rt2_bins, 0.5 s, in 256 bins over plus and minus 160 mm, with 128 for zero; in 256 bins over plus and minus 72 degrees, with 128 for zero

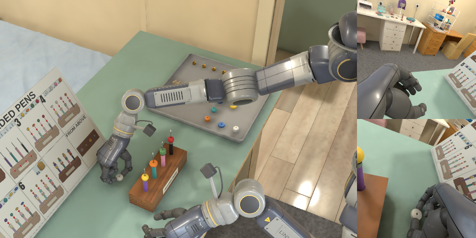R 670 -44 11, -16 14 -98, 68 74 0, 7, tips 18 31 106, 18 62 108, 6 44 69, -10 40 61, -21 39 55. L 527 191 160, 73 -37 -57, -45 -89 0, 25, tips 15 -27 124, 21 -66 125, 4 -67 125, -12 -67 122, -27 -69 109. Base. Camera 393 808 1111, 9 -71 -70, -99 -12 0

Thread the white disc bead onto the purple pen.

0 128 128 208 128 128 128 242 128 127 129 128 128 128 128 128 127 128 129 128 128 129 127 128 128 128 128 128 128 189 128 128 128 128 128 128 128 128 128 128 128 128 128 128 128 128 128 128
